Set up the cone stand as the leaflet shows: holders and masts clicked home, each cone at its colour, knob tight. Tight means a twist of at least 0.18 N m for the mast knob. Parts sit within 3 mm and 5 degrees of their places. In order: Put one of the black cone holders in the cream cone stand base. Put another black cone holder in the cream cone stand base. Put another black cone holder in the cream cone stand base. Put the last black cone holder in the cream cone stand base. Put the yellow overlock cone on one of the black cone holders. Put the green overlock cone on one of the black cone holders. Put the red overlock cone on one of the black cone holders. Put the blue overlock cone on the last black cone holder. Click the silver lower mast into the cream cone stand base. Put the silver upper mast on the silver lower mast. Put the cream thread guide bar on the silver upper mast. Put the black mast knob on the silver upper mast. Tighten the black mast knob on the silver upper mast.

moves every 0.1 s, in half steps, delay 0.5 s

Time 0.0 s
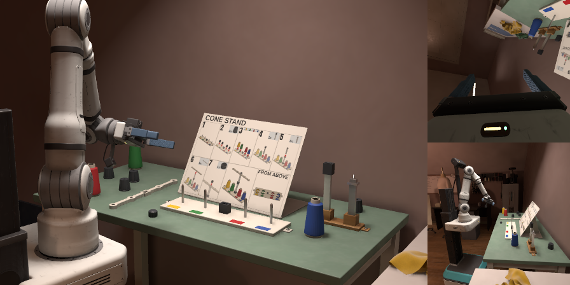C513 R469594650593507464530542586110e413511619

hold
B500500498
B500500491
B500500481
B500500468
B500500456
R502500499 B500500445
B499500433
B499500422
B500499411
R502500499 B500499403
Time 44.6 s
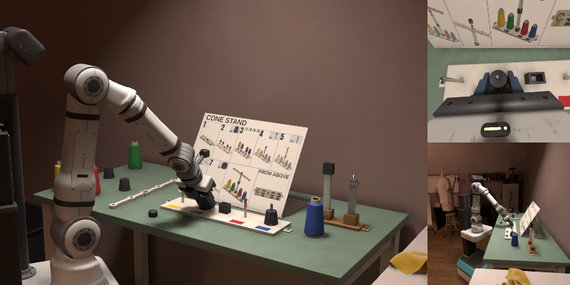C513 R497659707532580551584500446040e418553637

hold
hold
hold
hold
hold
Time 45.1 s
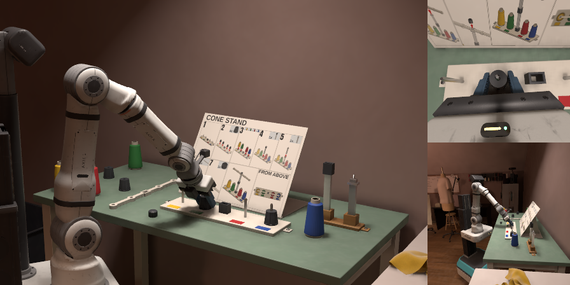C513 R497659707532580551584500446040e418553637

hold
hold
hold
R493476488
R484452477
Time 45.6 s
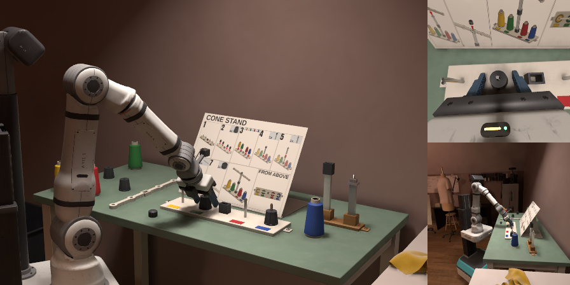C513 R497659708532580551584500446062e418552637

R462434473500498500500
R443434480500494500500
R420448498500486500500
R401468518500478500500
R395484534499474502500
R396488545499472502500
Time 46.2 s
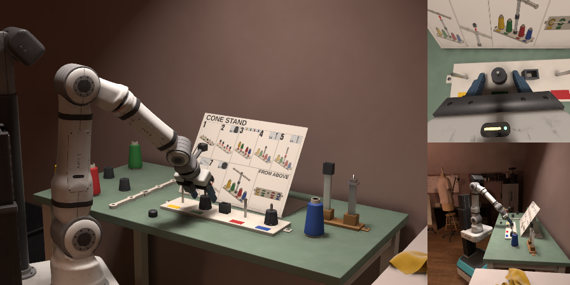C513 R495652704532580551585500447062e413552633

R399494554500472500500
R405500564500472500500
R410504574501472502500
R415506580501472502500
R418508585500470500500
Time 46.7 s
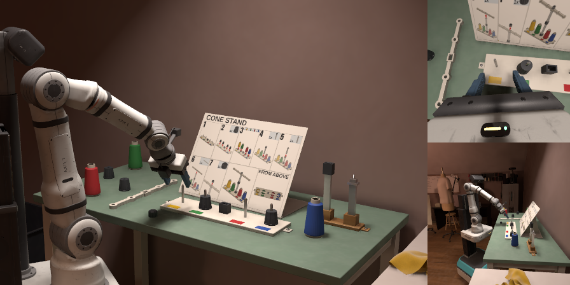C513 R472642708523580555592500461062e396553619

R420508585500470500500
R421510588502472501500
R423512586502472501500
R428516584499474502500
R436522579499478502500
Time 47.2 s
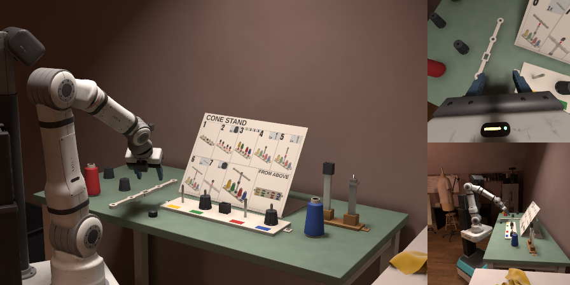C513 R448642727509580559599500484062e401553617

R452528565502486501500
R469530549
R484520527502498501500
hold
hold
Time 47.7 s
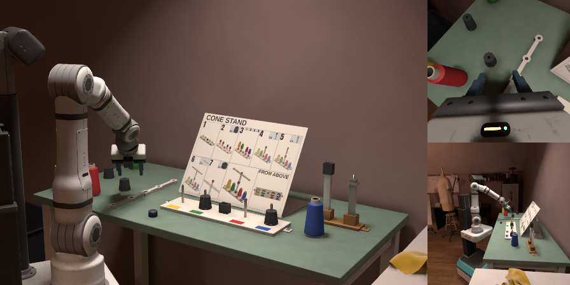C513 R429646749495580559600500508062e409552633

hold
R499518512
R497536524
R496544530499500502500
R495538524
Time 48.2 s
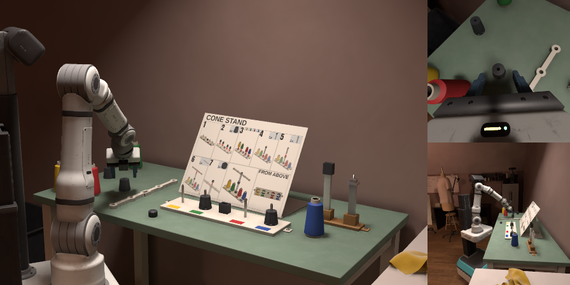C513 R424651758493580560599500513062e411553645

R496532520
R498526516
R499514510
R499504502
hold
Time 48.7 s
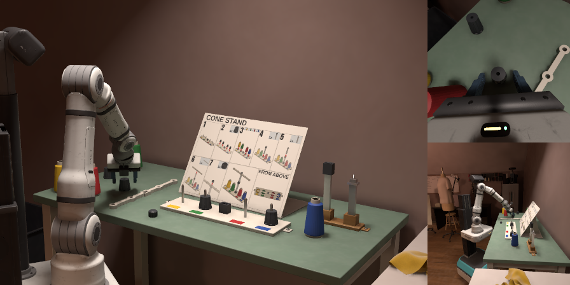C513 R423658762492580560599500513062e413554652

R500500500500500500460
R500500500500500500460
R500500500500500500460
hold
R500498500500500500460
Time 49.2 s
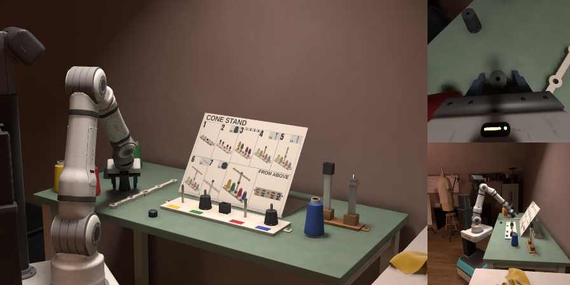C513 R423663765492580560599500513062e413556658

R500498500500500500460
R500500500500500500490
R500500500500500500490
R500500500500500500490
hold
hold
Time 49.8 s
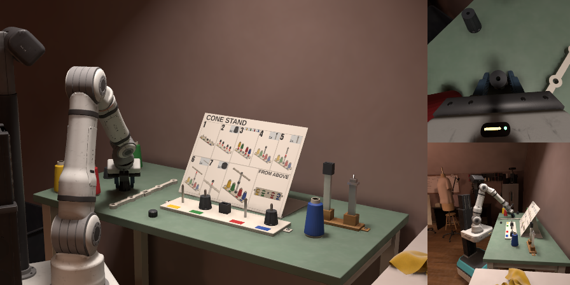C513 R423663765492580560599500513040e413556658

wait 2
R502484499
R505468495
R519458483500504500500
R537460471500510500500
R556460458500516500500
R571464447498520499500
R579468441498522499500
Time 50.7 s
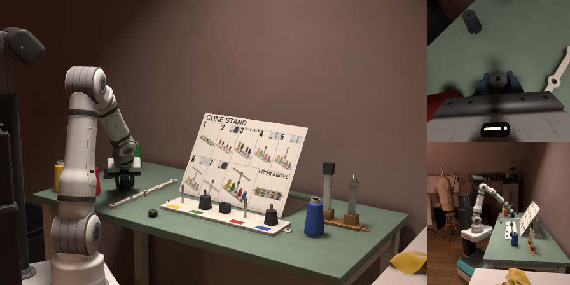C513 R423661765492580560599500513040e413556657

R582472438500524500500
R582472438500524500500
R582472438498524499500
R582472438498524499500
R585472437499526498500
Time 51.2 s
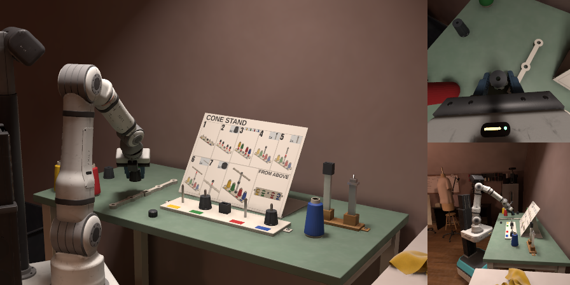C513 R436650754499580560600501501040e413553645

R583474436499524498500
R580476440501524498500
R574484444500520500500
R563494454498516499500
R545512467498510499500
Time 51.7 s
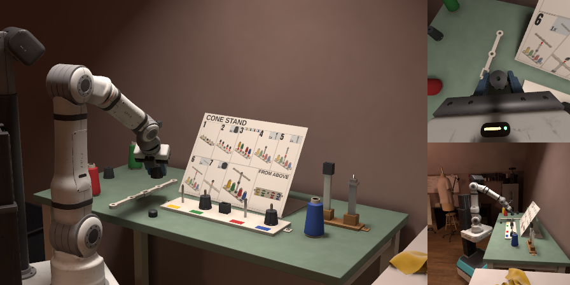C513 R457642738511580559598501480040e409552631

R526522480
R513518491
R505508497
hold
hold
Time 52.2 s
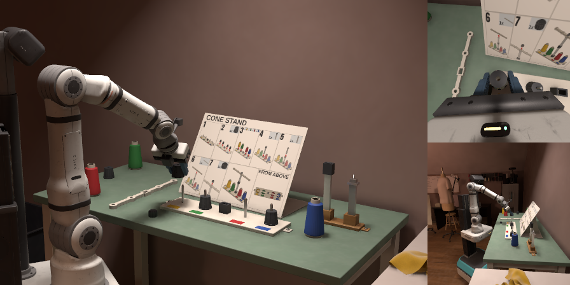C513 R476638723522580556593500463040e405552626

R502504501
R502508499
R502512499
R500514500
R500518500
R500522500
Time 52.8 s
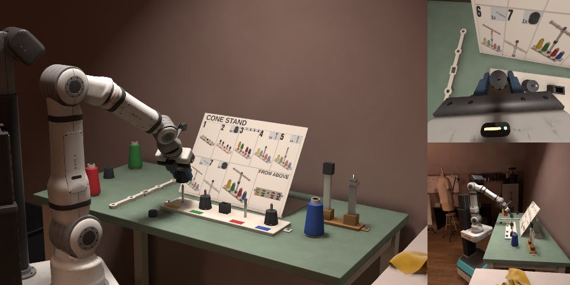C513 R478641721523580555592500462040e406552628

R502530501
R500538500
R500540500
R502538501502500499500
R500534500
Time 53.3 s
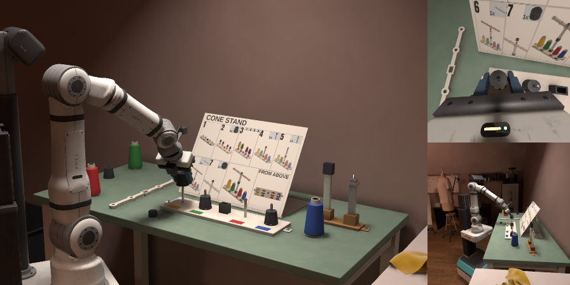C513 R478644721523580555592500462040e407552629

R502534501
R501532502
R501536502
R501522502
hold
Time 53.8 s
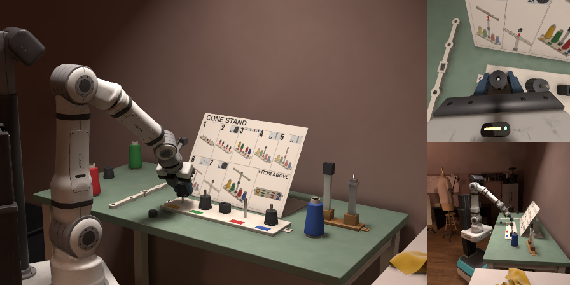C513 R478653721523580556593500462040e411552633

R501502502
R502498501
R502496501
hold
hold
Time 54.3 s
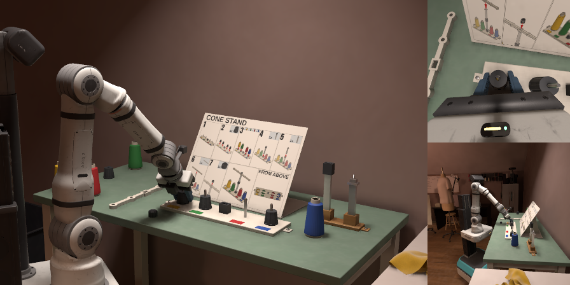C513 R478659721523579557592500462040e414552636

R502496501500500500522
hold
hold
hold
hold
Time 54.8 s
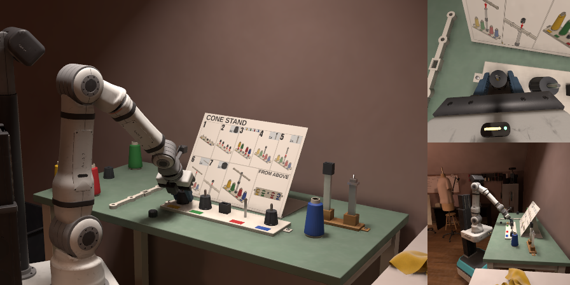C513 R478659721523580556592500462040e414552636

hold
hold
hold
R493476488
R486452475
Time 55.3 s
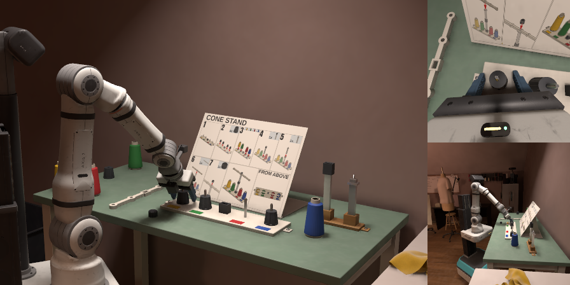C513 R479659721523580556592500462062e414552636

R472434467
R458432473500496500500
R432446497500490500500
R414464525500484500500
R409482551500480500500
R411490564502478501500
R415496573502478501500
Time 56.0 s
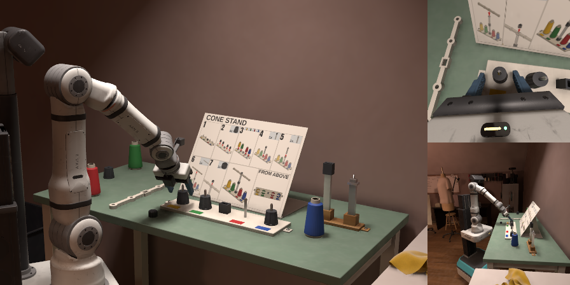C513 R475650717523579556593500462062e406552628

R419500579502478501500
R423500582502478501500
R426502585502476501500
R426502585502476501500
R427504587503476503500
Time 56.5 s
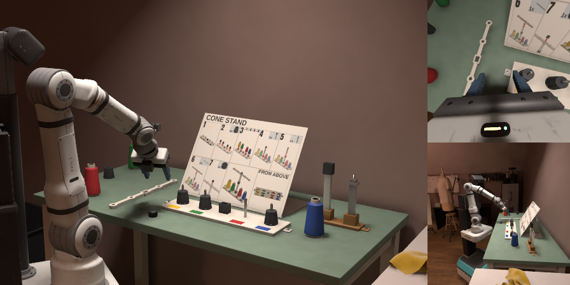C513 R455641725515579559597500475062e401553618

R429504590503478503500
R432506591502478501500
R434506592502478501500
R434506592502476501500
R436508594504476501500
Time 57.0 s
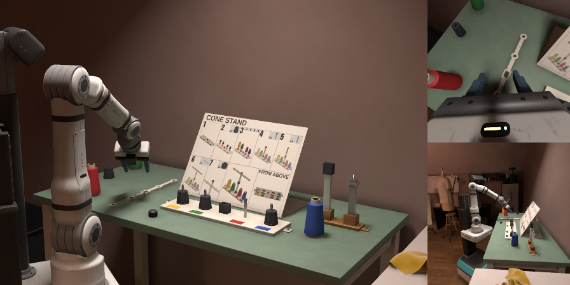C513 R435642746504579562600499495062e408552630

R438510593504478501500
R447516591502482501500
R455520585502484501500
R468530568
R480532548502496501500
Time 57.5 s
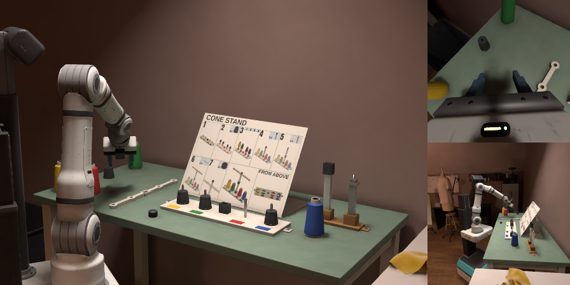C513 R418643770491578562599500515062e411554650

R490522526
R497508512
hold
hold
R495520511
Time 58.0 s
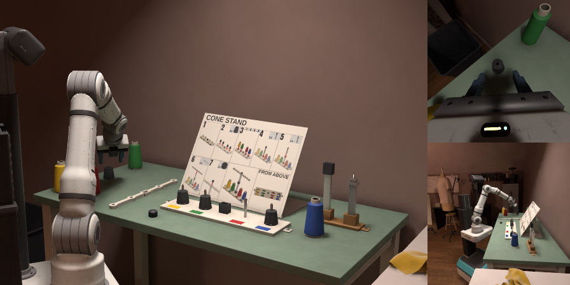C513 R406648792482577561596500529062e411561671

R490538522
R487546530
R490540526
R492534521499500502500
R495528517
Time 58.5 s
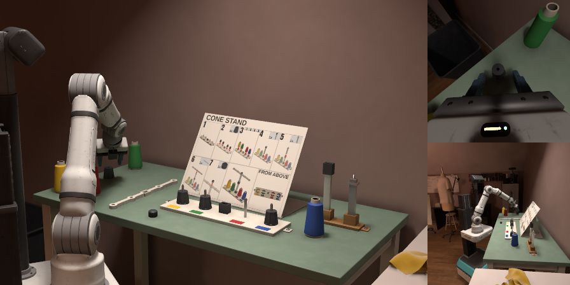C513 R405651795481577561595500530062e410563675

R497514512
hold
hold
R501500498500500500460
R501500498500500500460
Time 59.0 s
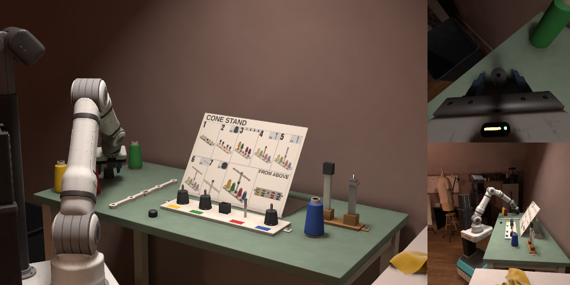C513 R402661801481577561595500530062e410568684

R500500500500500500460
R500498500500500500460
R500500500500500500460
R500500500500500500490
R500500500500500500490
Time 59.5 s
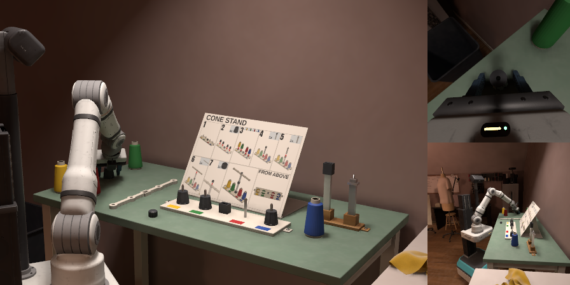C513 R402663803480577561595501530057e410569686

R500500500500500500490
hold
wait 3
R504482495
R512466489
R530458473502502501500
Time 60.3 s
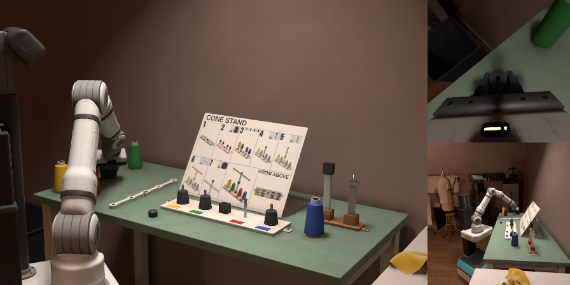C513 R402663803480577561595501530039e410569686

R549464458500506500500
R567466440500512500500
R578468431500518500500
R585474427500522500500
R588476425498522499500
R588480425498522499500
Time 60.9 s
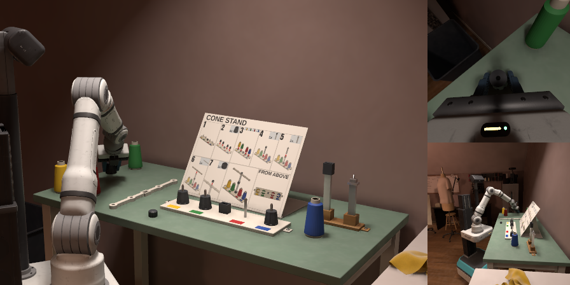C513 R406657799481576562596501529039e411566682

R588480423499524498500
R588482423499524498500
R588484423500524500500
R590486424500524500500
R592486424498524499500
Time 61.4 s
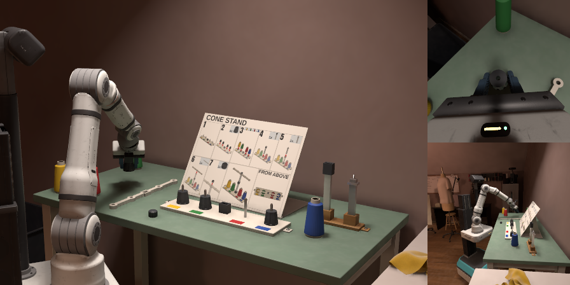C513 R427649780491576564599501512039e414558664

R591486422498524499500
R591488422498524499500
R591488422499524498500
R590490424499524498500
R591490422500524500500
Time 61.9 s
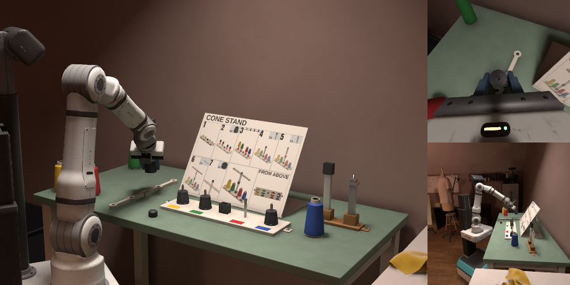C513 R450644759505576565600501491039e415553647

R591490422500524500500
R591490422498524499500
R591492422498524499500
R591492422499524498500
R591492422499524498500
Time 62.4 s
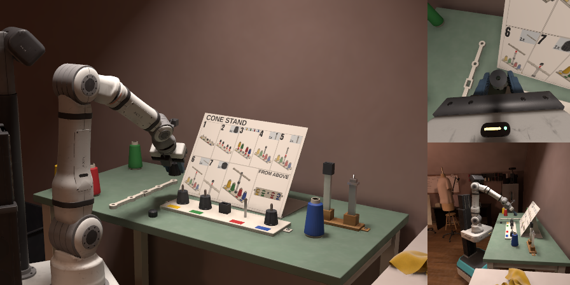C513 R473641738519577562596500471039e412552635

R591492422500524500500
R593492422500524500500
R591494422498524499500
R588498423498522499500
R582504430500516500500
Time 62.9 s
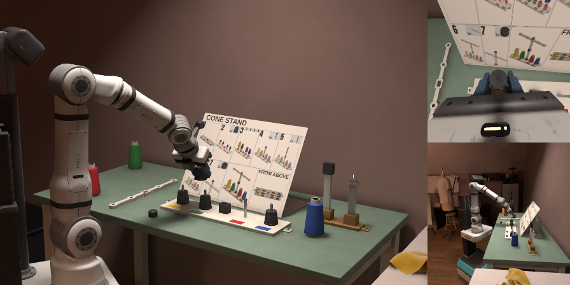C513 R496638717531577556587500451039e410552632

R571508439501510498500
R552518455499506498500
R536522469
R519516485
R508506494
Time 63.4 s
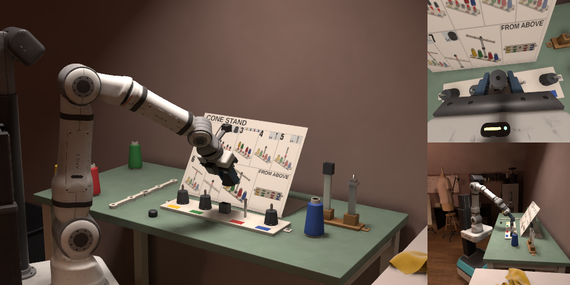C513 R518637696541577549576501435039e414552633

hold
hold
R501506498499500502500
R503512497
R503514497
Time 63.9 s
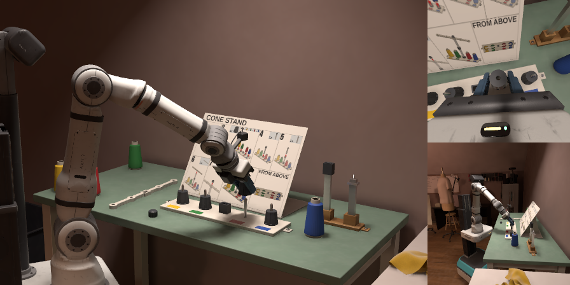C513 R528641686543577547574500433039e422553634

R500514500
R500516500
R500524500
R500532500
R500538500
R502540501
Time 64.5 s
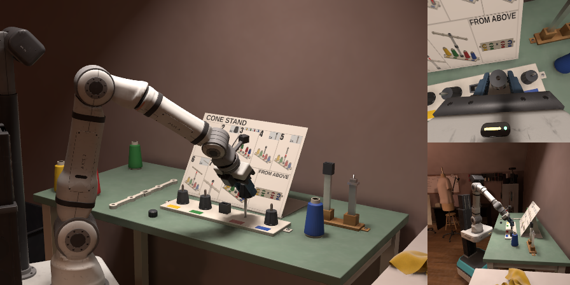C513 R529643686543577547574500433039e424553635

R499538502502500501500
R500536500
R500534500
R500534500
R502538501
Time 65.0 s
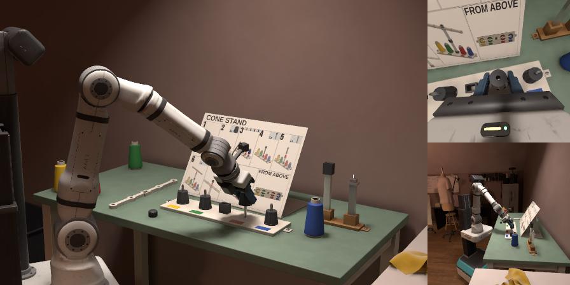C513 R529650686543577547574500433039e427554636

R502524501
hold
R500504500
R500498500
hold
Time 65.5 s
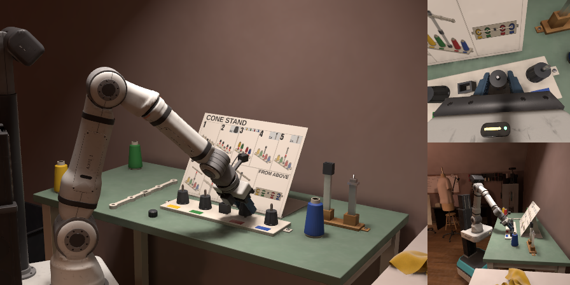C513 R529658686543576548574501433039e432555637

hold
hold
hold
R500498500500500500522
hold
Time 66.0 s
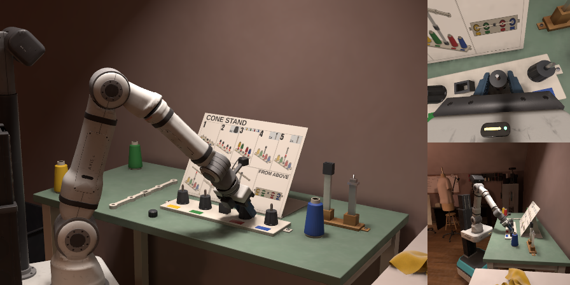C513 R529660686543577548574501433039e433555637

hold
hold
hold
hold
hold
hold
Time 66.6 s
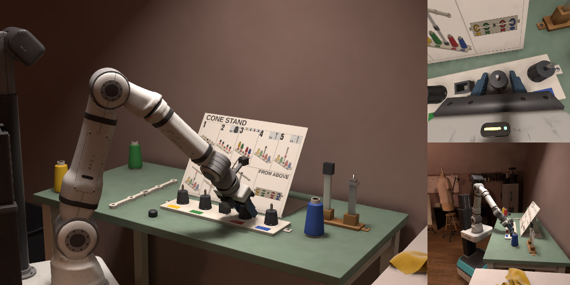C513 R529659686543577548574501433052e433555637

R489476488
R477450479500500500509
R459428484500498500500
R446426501
R430436528498492501500
R417450549498488501500
R410464560499484502500
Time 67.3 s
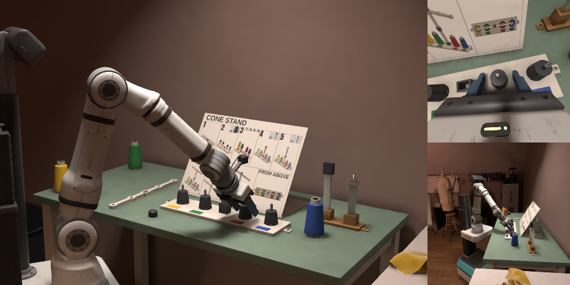C513 R527656684543577548574501433061e431555637

R404470560500482500500
R399478556500480500500
R395482555499478502500
R394484551499478502500
R392486550499480502500
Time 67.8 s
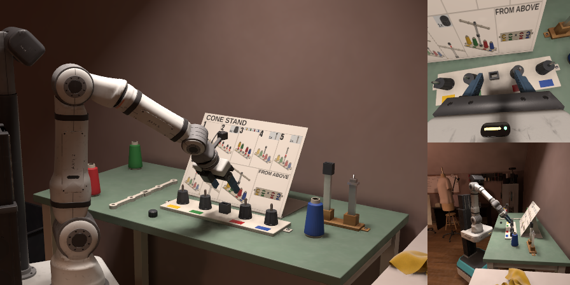C513 R510640691540577549578500437070e411552631

R391488548499480502500
R391488546499480502500
R390490543500480500500
R388492543500480500500
R388492543499478502500
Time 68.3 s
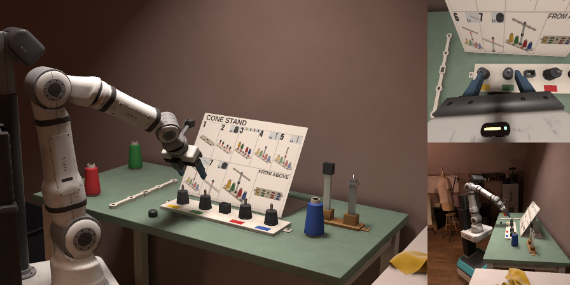C513 R484634706530578555588500452070e397553622

R388494541499478502500
R387494540499480502500
R387494539499480502500
R387496539499478502500
R388496537499478502500
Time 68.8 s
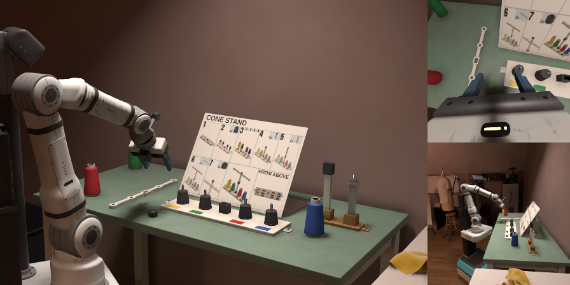C513 R455631718521578559594499467070e394555609

R386498536499480504500
R386498536499480502500
R384498535498478501500
R384500534498478501500
R384502534499480502500
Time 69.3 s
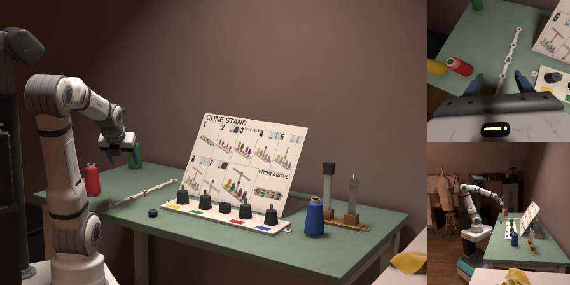C513 R426630729510579561599499485070e403555605

R385504532499480502500
R389508531499484502500
R400514530499488502500
R423526530
R449532527499496502500
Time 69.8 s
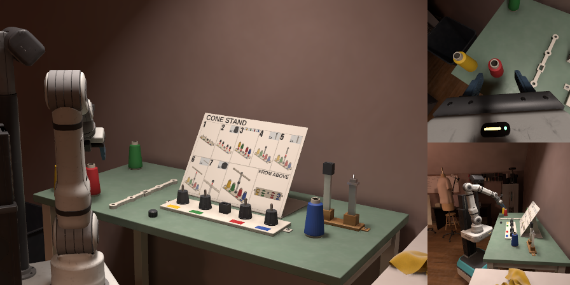C513 R397629739499580560600499502070e411553613

R474524518
hold
hold
R500500500
R499504502
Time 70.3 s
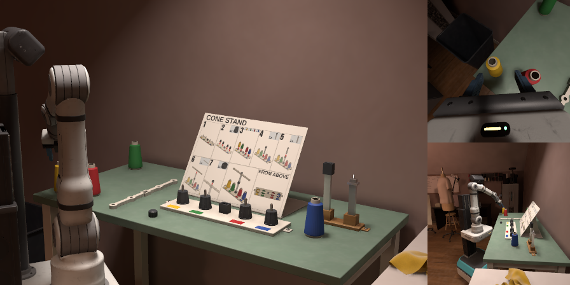C513 R372633747493580560599500512070e409552628

R497518512
R494534521
R491546531
R493550533
R493546531
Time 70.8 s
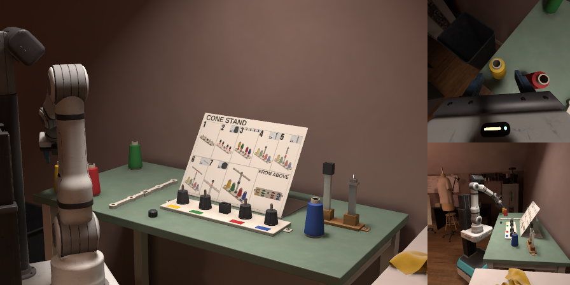C513 R370635748492580560599500513070e407552632

R495540526
R495532519
R496526515
R497514510
hold
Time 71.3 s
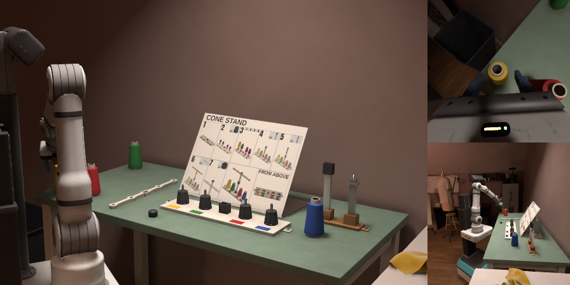C513 R369646755492580559599500513070e404553642

hold
R500498500500500500460
R500498500500500500460
R500500500500500500460
R501500498500500500460
